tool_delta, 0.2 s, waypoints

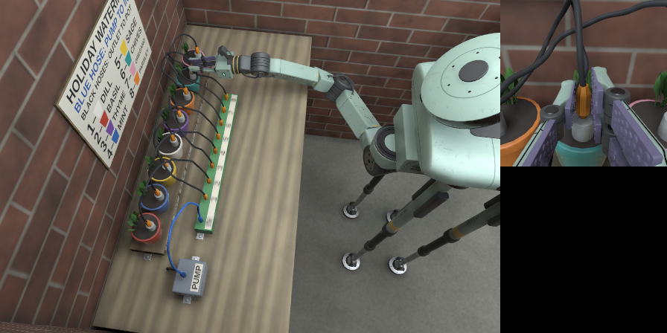R -207 967 909, -98 17 13, 13 -2 99, 14. Base. Camera 1131, 0 89 45, 100 0 0

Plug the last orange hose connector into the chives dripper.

R487500502500499500486 B500500500
